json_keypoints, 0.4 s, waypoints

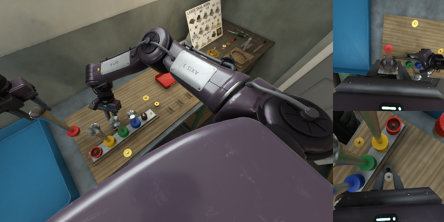R 522 44 94, -27 26 -93, 69 72 0, 25. L 544 223 315, 0 0 -100, 15 -99 0, 49. Camera 114 -35 703, 41 -28 -87, -55 -83 0
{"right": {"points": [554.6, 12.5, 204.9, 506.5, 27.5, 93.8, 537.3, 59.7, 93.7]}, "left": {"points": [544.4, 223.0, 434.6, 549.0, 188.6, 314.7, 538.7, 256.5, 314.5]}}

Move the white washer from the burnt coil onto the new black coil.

{"right": {"points": [552.6, 11.1, 205.6, 513.5, 35.7, 94.4, 527.6, 50.0, 94.4]}, "left": {"points": [544.2, 223.4, 435.1, 548.1, 193.8, 315.1, 539.2, 252.3, 315.0]}}
